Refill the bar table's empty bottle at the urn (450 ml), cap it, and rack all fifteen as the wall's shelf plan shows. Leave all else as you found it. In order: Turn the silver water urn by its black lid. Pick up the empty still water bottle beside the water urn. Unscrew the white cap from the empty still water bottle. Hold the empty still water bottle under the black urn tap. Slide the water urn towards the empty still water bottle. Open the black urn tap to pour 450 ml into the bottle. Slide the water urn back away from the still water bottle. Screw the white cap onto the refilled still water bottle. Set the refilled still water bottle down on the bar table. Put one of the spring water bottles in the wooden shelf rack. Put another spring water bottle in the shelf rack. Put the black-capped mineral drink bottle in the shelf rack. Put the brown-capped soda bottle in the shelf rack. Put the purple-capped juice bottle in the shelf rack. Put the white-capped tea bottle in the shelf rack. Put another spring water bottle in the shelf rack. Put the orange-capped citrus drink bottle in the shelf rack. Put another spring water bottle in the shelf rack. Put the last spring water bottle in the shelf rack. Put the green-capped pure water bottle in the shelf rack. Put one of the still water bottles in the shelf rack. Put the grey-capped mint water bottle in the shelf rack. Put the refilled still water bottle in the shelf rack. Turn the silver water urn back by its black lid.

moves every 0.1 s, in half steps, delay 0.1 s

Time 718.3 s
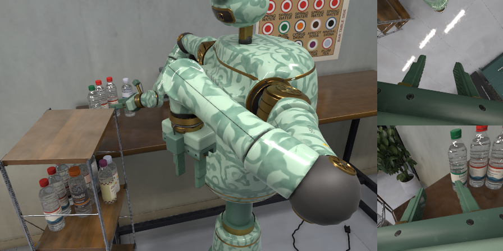C528 R405650596411523539540500592052e496585601 L496605384500600500567500426050e542570332

R441464607503532504500
R446460604500520500500
R454458601497510496500
R461456594497502496500
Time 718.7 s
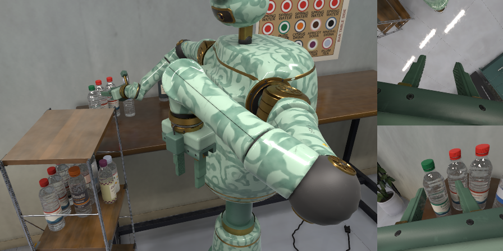C528 R390641621421521558559500580052e493591600 L496605384500600500567500426050e542570332

R472462576497498496500
R480474552497498496500
R490486526
R497494507
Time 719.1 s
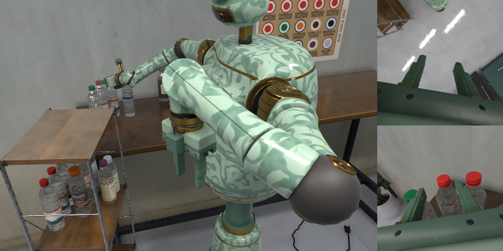C528 R385635635422524557559500581052e493590599 L496605384500600500567500426050e542570332

R500498500
R500500500
hold
R498502502
